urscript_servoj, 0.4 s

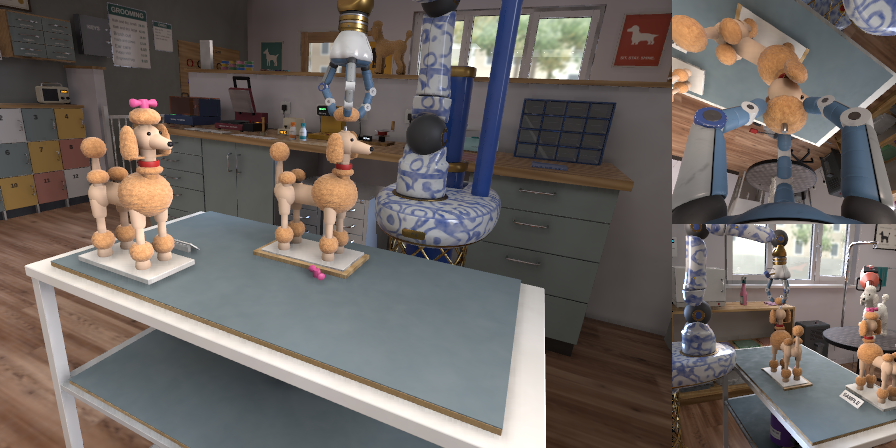R joints 9 -5 -7 106 1 75 -104, 398 -90 356, 8 1 -100, 3 100 1, 47, tips 0 -30 146, 29 16 146, -26 16 146. Torso joints 512. Base. Camera 1176 278 385, -85 -42 -31, -45 89 5
servoj([0.1590, -0.0881, -0.1143, 1.8444, 0.0190, 1.3116, -1.8205])
rq_move(171)
set_thumb([0.000, -0.030, 0.146])
set_index([0.029, 0.016, 0.146])
set_middle([-0.026, 0.016, 0.146])
set_torso([0.512])
set_base([0.000, 0.000, 0.0000])

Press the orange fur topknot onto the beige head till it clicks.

servoj([0.1587, -0.0787, -0.1161, 1.8978, 0.0224, 1.2543, -1.8239])
rq_move(198)
set_thumb([0.000, -0.022, 0.144])
set_index([0.018, 0.010, 0.143])
set_middle([-0.017, 0.011, 0.143])
set_base([0.000, 0.000, -0.0001])
